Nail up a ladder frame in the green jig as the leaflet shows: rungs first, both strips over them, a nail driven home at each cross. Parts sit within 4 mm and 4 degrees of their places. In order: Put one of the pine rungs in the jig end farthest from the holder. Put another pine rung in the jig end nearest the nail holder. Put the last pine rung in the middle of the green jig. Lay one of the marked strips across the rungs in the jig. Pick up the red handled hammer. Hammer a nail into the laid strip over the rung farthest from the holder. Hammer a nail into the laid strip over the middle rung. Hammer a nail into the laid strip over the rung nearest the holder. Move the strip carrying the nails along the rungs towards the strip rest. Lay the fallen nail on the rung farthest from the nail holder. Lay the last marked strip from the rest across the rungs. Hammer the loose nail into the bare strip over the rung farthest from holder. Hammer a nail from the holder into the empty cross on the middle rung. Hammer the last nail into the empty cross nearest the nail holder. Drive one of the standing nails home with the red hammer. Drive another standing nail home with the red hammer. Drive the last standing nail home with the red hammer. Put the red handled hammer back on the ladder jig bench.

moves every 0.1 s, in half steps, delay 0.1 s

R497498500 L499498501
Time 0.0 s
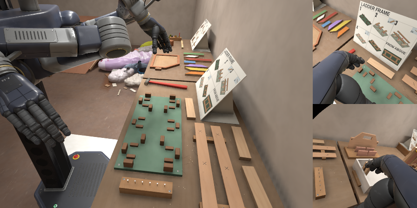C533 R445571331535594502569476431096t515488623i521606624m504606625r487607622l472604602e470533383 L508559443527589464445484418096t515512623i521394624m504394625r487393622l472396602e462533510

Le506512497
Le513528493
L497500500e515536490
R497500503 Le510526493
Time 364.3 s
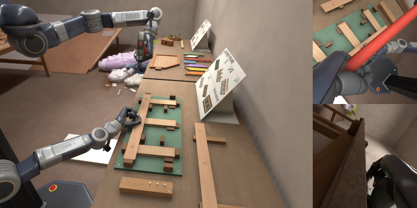C533 R486633422593513534467489594000t518540606i520551608m507545563r490543556l478542551e393619326 L475575456420551469440438550000t535435602i521458564m506460564r490463560l478466557e424539483

Rt502504498m500499501r500500501l500499501 Lr499493491
Rt501503498i500498499m500499502r500499502l500499502 Li500499497
Rm500499503r500499503l501499503
Rt501502499m500499504r500499503
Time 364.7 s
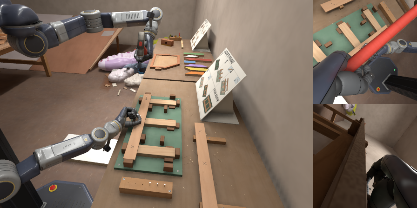C533 R486633422593513534467489594000t517540606i519551608m507544564r490542558l478541552e393619326 L475575456420551469440438550000t535435602i521458564m506460564r490463560l478466557e424539482

Rl501499502 Lm499499498
Rm499500503r500499502l500499502
Lm500499498
Rm500500502
Rr500500501l501500501 L494510500501498499500
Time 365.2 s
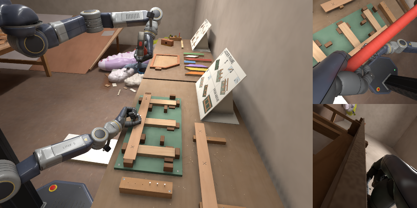C533 R486633422593513534467489594000t517540606i519551608m506544569r490541561l478540556e393619326 L475575456420551469440438550000t535435602i521458564m505460564r490463560l478466557e424539483

L478582509524488501500
Rm500500501r500500501 L458658518550478503500i500498497e443526534
L443706525565470504500r500493492e446528531
L431748531582462504500e464540521
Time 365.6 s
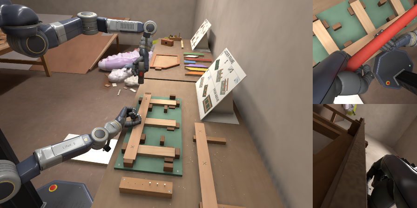C533 R486633422593513534467489594000t517540606i519551608m507543570r490541562l479539556e393620326 L469600459422557475438425524000t535435602i520458564m505460564r490463560l478466557e418542487

Ri500499499 L438724524574466501500e490544504
L496512496503498494500e496504502
L548320479443526493500l499494490e499464499
L543332481450526494500t499498499r499493492
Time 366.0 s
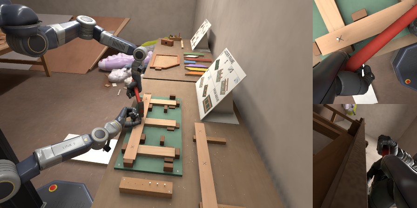C533 R486633422593513534467489594000t517540606i519552608m507543570r490541563l479539556e393619326 L463622462424562479437422499000t535435602i521457564m505459564r491463560l478466557e412548489

L515428487477512495500
L500484497i500499497
hold
hold
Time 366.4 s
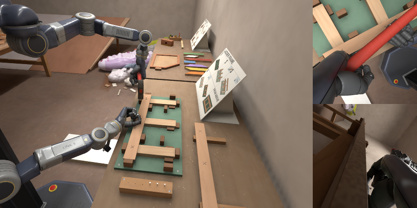C533 R486633422593513534467489594000t517541606i519552608m507543570r490541563l479539556e393620326 L467607460423560476436425516000t534435602i520457564m505459564r490463560l478466557e414543489

Lr499493492
L506470494487504496500
L525396485460516495500i500500496e527492487
L543328478436528492500l500493490e553484470
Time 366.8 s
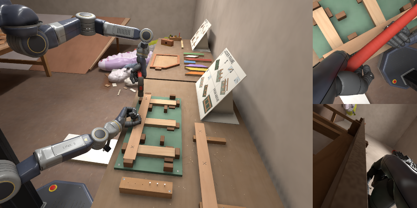C533 R486633422593513534467489594000t517541606i519552608m507543570r490541563l479539556e393620326 L468601459423558475437426523000t534435602i520457564m505459564r490463560l478466557e414543488

L528378482453520491500e538490478
L486536503506494497500e480514512
L451660522547474503500r499493492e444530532
Ri500498499l500500501 L433728533572464505500e441538530
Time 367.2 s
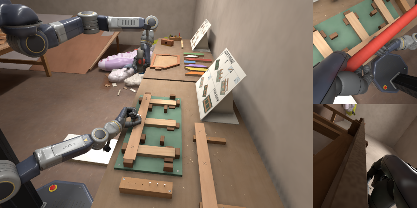C533 R486633421593513534467489594000t517541606i519552608m507543570r490541563l479539556e393619326 L471593458423557472436431535000t534435602i520458564m505460564r490463560l478466557e419541486

L424772536588458506500e473548511
L457654517550476500500m501500498
L524412484472514492500e496484502
L560268472430534492500r499493493e522456491
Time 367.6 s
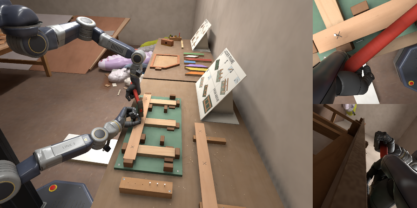C533 R486634422593513534467489594000t517540606i519552608m507543570r490541563l479539557e393620325 L461630463425564481436423493000t534436602i520458563m506460564r490464560l478465558e411549490

L566252463421538491500i501499497m500499498e548462476
L556282468426536493500e571474460
L524400484463518495500e539494479
L478566506518490501500m499499498e475512515
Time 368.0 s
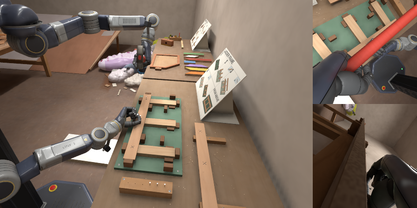C533 R486633422593513534467489594000t517540606i519552608m507543570r490541563l479539557e393620326 L474581456422555470438437547000t534435602i521459563m506460564r490463560l478466557e420540485

L445674525554472507500e443526531
L431732534574462507500i500498498e447540527
L427768533586458502500e478550509
L469608509535484498500e493522504
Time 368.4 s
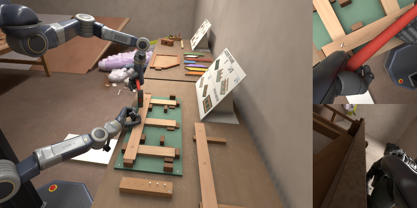C533 R486633422593513534467489594000t517540606i519552608m507543570r490541563l479539557e393620326 L462624463424562480437423498000t534435602i521458564m505460564r490463560l478466557e412545489

L536364479457520492500m500498499e497474500
L550308476443528493500l500494489e514462494
Rt500501500 L528390480464518494500r499493492
Li499500497
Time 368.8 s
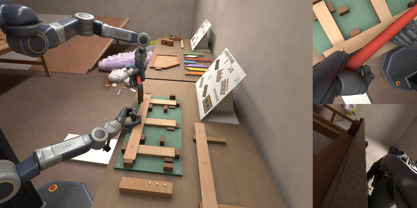C533 R486633422593513534467489594000t517540606i519552608m507543570r490541563l479539557e393620326 L467608460425561476434426517000t534435602i521457564m505460564r490463560l478466557e412544489

L499492499
Li499500496
Rt501501499
Rt501503499i501496498l500500499 Li500500496
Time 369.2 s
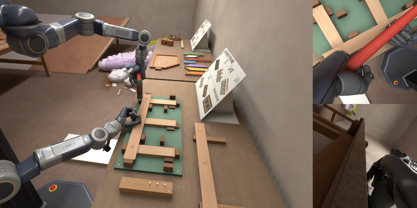C533 R486634422593513534467489594000t517540606i519552608m507543570r490541563l479539557e393620326 L467607460424560476435426518000t534435602i520458564m505460564r490463560l478466557e413543489

Rm500501498r500500498l500501498
Lr500493492
Rt501503498m500500497r500501497l500501498 Lm501499498
Rm500500498 Li500500496
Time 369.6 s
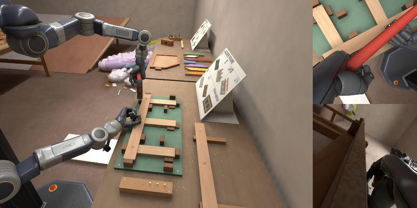C533 R486633422593513534467489594000t517541607i519552608m507544569r490541561l478540555e393620326 L467607460424560476435426518000t534435602i521458564m505460564r490463560l478466557e413543489

hold
Lm500499498
Li500500495
hold
L507496479497498500500
L517496453499494504500r499493492
L527496429499492510500
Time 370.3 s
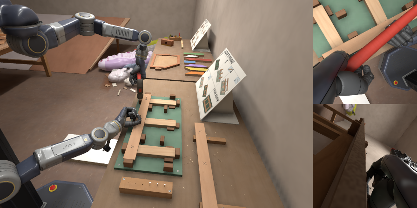C533 R486633422593513534467489594000t517540606i519552608m507544567r490542559l478541554e393620326 L467607459424560475436425518000t534435602i521458564m506460564r490463560l478466557e414543489

L532494414499490513500e557504469
L535494406499490513500e561502462
L535494406500490511500e560504458
L533494407499490510500e561510453
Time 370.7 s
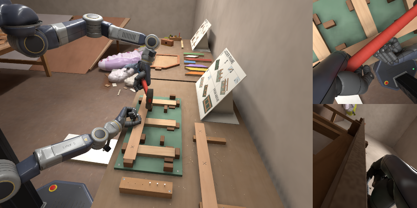C533 R486633422593513534467489594000t517540606i519552608m507544567r490542559l478541554e393619326 L474606441420552471443419512000t534435602i521458564m506460564r490463560l478466557e426544481

L532496409497490511500m499499498e555510451
L524510420499490510500i499500495
L511530439499492507500
L498544462
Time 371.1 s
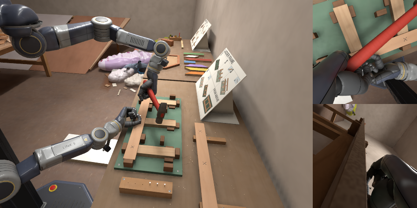C533 R486633422593513534467489594000t517540606i519552608m507544567r490542559l478541554e393619326 L481607421417544466451413506000t534435602i521458564m505460564r490463560l478466557e439546470

L488548483
L484544493m500498498
L486538497
L489528497m501498498e496512504
